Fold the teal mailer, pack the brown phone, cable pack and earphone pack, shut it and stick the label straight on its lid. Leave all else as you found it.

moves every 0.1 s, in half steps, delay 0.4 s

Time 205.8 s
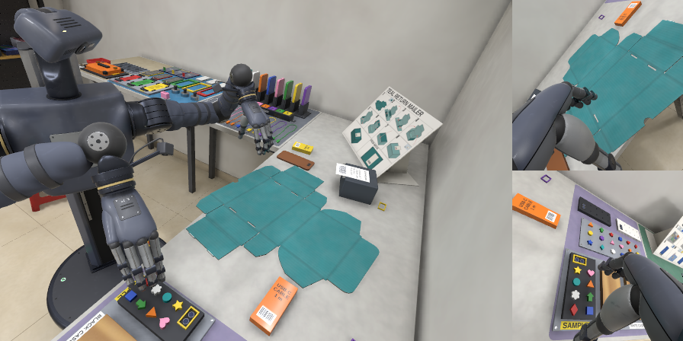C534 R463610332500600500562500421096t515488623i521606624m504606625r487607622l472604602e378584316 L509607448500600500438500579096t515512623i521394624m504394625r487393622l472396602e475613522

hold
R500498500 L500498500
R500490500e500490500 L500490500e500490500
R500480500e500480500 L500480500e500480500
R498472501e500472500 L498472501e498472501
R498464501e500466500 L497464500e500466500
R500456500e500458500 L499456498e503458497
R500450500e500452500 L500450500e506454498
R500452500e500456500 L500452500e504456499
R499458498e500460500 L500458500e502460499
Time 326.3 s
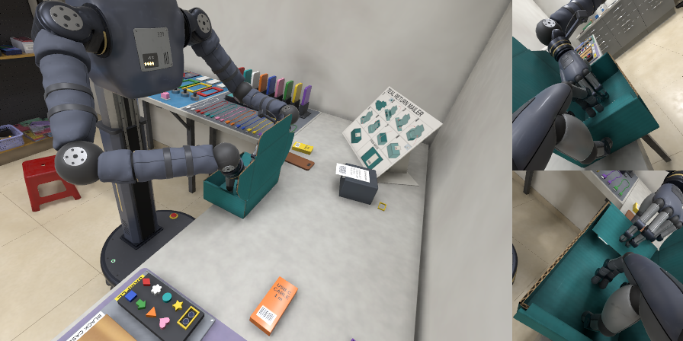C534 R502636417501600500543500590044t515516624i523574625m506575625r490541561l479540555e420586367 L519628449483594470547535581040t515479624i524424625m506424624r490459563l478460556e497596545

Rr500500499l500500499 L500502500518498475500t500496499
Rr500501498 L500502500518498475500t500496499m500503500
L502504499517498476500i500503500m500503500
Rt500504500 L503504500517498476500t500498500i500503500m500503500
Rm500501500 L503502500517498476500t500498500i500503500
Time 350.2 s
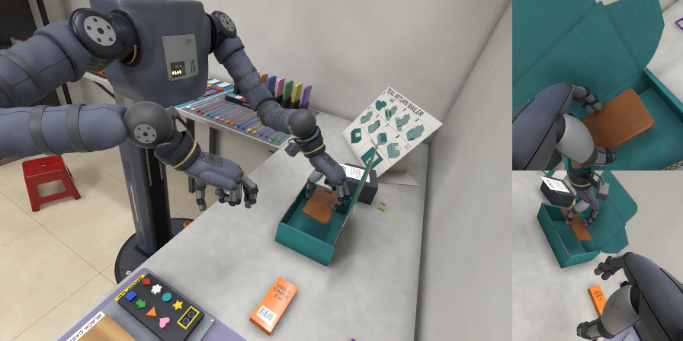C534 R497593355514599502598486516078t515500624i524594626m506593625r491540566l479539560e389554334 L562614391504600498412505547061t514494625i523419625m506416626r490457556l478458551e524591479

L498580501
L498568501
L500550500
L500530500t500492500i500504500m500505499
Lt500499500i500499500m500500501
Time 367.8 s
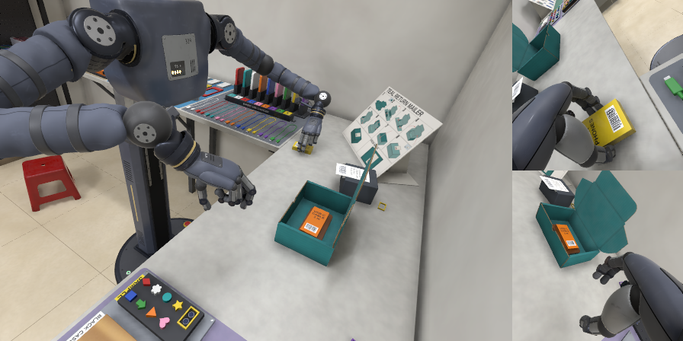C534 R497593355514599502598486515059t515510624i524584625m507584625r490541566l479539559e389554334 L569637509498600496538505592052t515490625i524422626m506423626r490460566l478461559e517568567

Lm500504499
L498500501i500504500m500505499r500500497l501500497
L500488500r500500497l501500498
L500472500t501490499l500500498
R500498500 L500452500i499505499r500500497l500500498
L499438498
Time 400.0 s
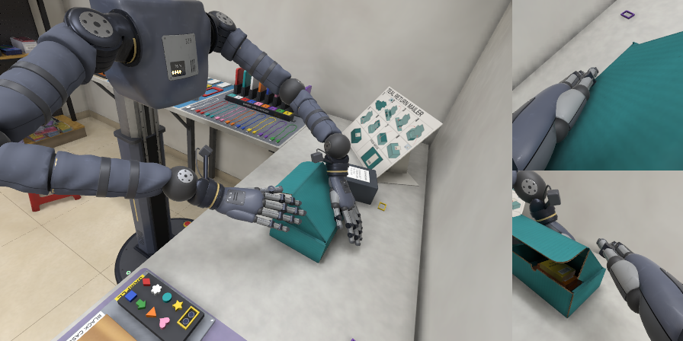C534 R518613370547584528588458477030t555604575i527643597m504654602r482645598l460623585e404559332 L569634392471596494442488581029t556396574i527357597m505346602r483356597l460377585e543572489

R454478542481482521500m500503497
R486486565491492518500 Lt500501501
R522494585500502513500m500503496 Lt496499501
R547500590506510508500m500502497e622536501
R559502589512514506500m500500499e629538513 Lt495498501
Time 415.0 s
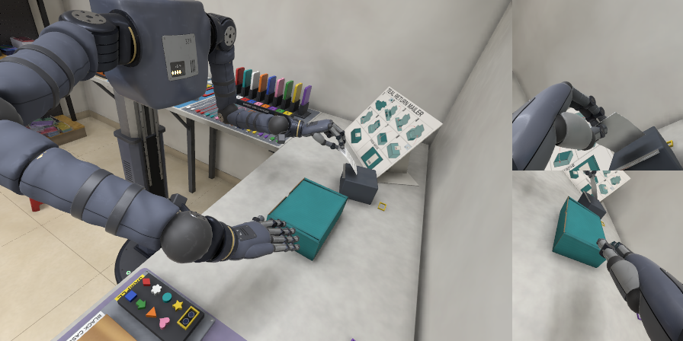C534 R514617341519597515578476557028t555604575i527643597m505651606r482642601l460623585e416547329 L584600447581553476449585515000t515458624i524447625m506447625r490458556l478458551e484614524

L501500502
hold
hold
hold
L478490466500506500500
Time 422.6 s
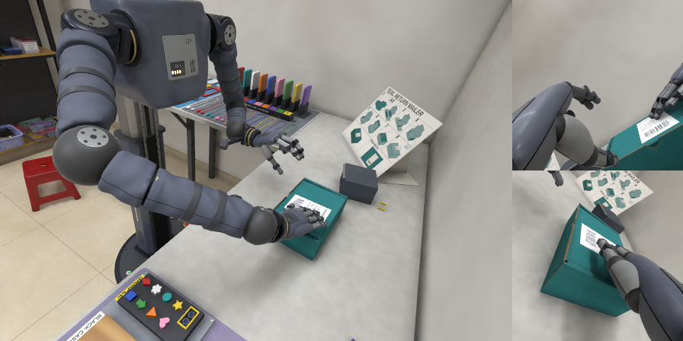C534 R540631370521596519568472567022t555604575i526635606m503647609r483638605l460623585e444561339 L541604421568555452456583533088t515504625i524400626m506401626r490460566l479461559e491610531

R491548505i501502498m504499501r500504496 L572480557506498508500
R493542503i502501499m505499501r499504495 L545490533
R493528508i502499501m505497502 L519498510
R493500513i502499501m505496504r500501498 L507504502
R487478516i503499501m505495505r500501497
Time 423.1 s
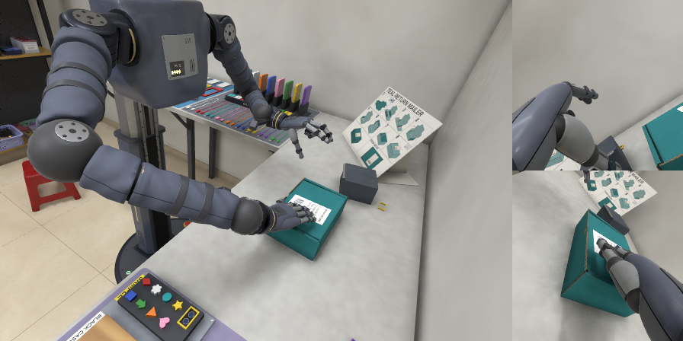C534 R533632374521596518569472567024t555604575i525637604m501648607r483641602l460623585e439558335 L562598439564563455449578537096t515512623i524394624m506394626r490460566l479461559e506597548

R472482520m504495505r500502496e499456486
R462500523i500503496m501500501r500499500
R473526514i499504496m498502498r500502497
R490540503m498503497r500499501
R497536500m498502498r500503496
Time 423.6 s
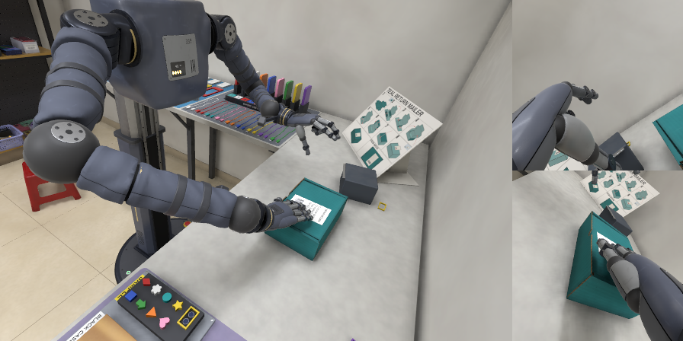C534 R531631376519597518569474567025t555604575i528640601m506648607r483642601l460623585e437558335 L566597441563564456448577538096t515512623i524394624m506394626r490460566l479461559e509592552

R498520501r500497503
R500492503m498498503r500499500
R500460500m499497504r501496503
R495438494497502505500i500500499r501501498e500438484
R486428486497506503500i500500499r500500499e485432481
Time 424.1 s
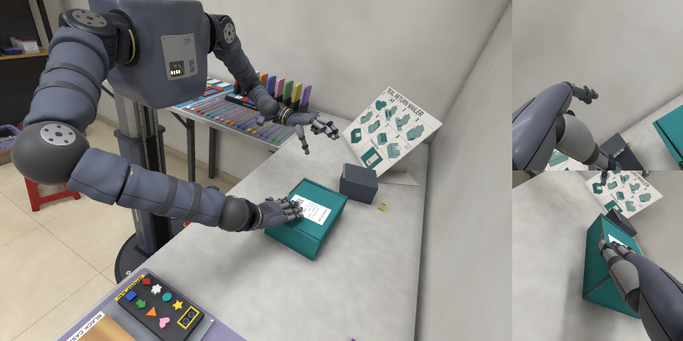C534 R526634378521596518569473567032t555604575i527645595m505656598r482646596l460623585e434558334 L565597441563564456449577538096t515512623i524394624m506394626r490460566l479461559e509592552

R464438465498516501500i500500499r500504495e451436478
R445448442501526502500i500500501
R436456431501532502500i500500501
R432460429500532500500
R430460430500532500500e402456500 Le500498500
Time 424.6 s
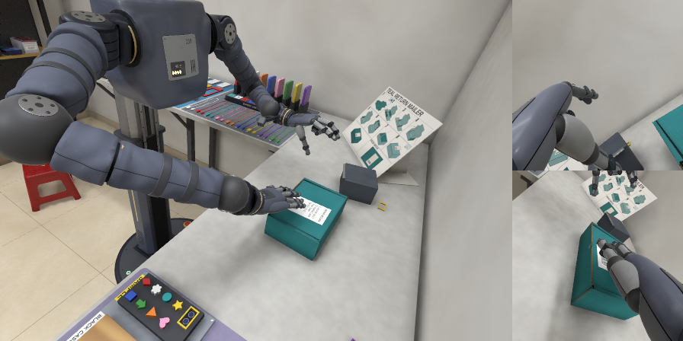C534 R524621376518597516572476565030t555604575i527644596m504653602r483641602l460623585e433547331 L566597441563564456448577538096t515512623i524394624m506394626r490460566l479461559e509592552

R437464435501530502500e407470506
R464478462501518502500
R488496489498506501500
R502502499
hold
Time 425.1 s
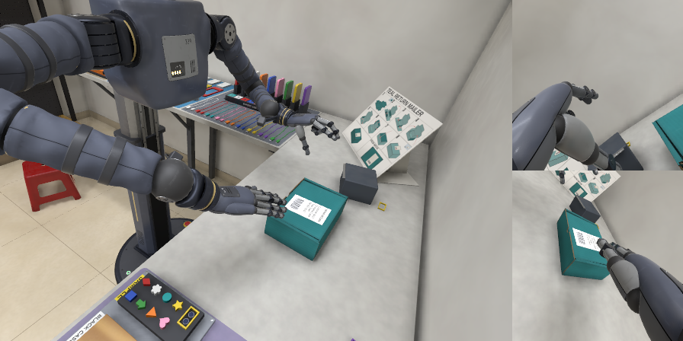C534 R505609357523597510588475540030t555604575i527643598m504653602r483642601l460623585e407534328 L566597441563564456449577538096t515512623i524394624m506394626r490460566l479461559e510592552

hold
hold
L496498501
R500498500 L494498502
hold
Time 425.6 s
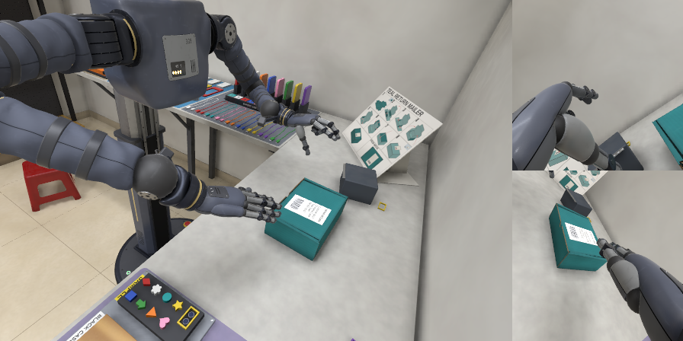C534 R502607354523597509590476536030t555604575i527643598m504653602r483642601l460623585e400532329 L566597441563564456448577538096t515512623i524394624m506394626r490460566l479461559e510592552

hold
hold
hold
hold
hold
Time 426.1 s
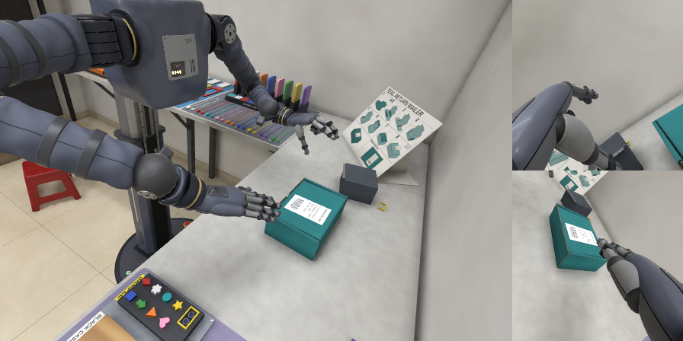C534 R502607354523597509590476536030t555604575i527643598m504653602r483642601l460623585e400532329 L565597442563564456448577538096t515512623i524394624m506394626r490460566l479461559e509592552

hold
hold
hold
hold
hold
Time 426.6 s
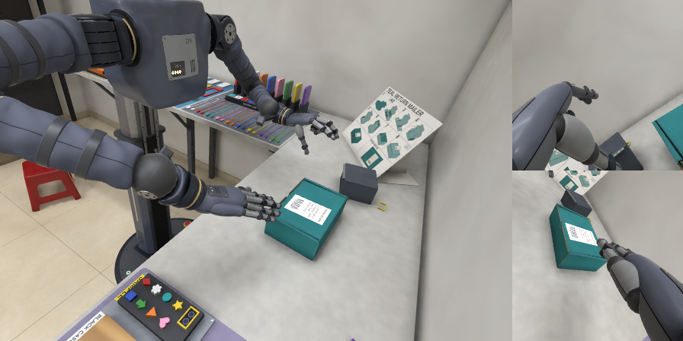C534 R502607354523597509590476536030t555604575i527643598m504653602r483642601l460623585e400532329 L565597442563564456448577538096t515512623i524394624m506394626r490460566l479461559e509592552

hold
hold
hold
hold
hold
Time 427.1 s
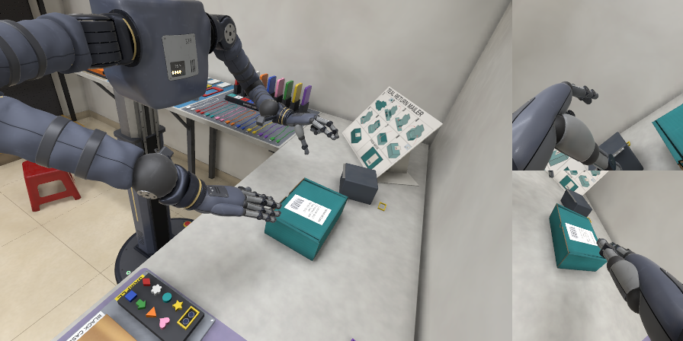C534 R502607354523597508590476536030t555604575i527643598m504653602r483642601l460623585e400532329 L565597442563564456448577538096t515512623i524394624m506394626r490460566l479461559e509592552

done
